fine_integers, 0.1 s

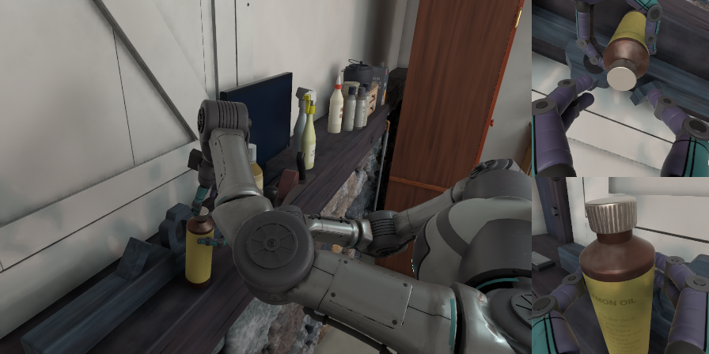R 489 48 137, 77 64 5, 63 -76 14, 43, tips 0 -28 96, 8 26 97, -8 26 97. L 474 56 208, 37 -13 -92, -22 95 -22, 40, tips 0 26 96, 8 -25 97, -8 -25 96. Camera 120 489 509, 43 -80 -42, -88 -47 1
48903,4797,13675,-17562,-7796,-19510,4255,0,-2774,9585,760,2608,9659,-760,2613,9661,47443,5578,20781,-3619,27425,-2516,4004,0,2616,9575,760,-2537,9675,-760,-2499,9639

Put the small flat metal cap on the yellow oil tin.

47957,5020,13472,-17070,-8321,-20388,2770,0,423,8324,760,-107,8765,-760,-197,8764,46158,5929,20723,-6996,27811,-2281,4024,0,2604,9582,760,-2545,9678,-760,-2449,9640
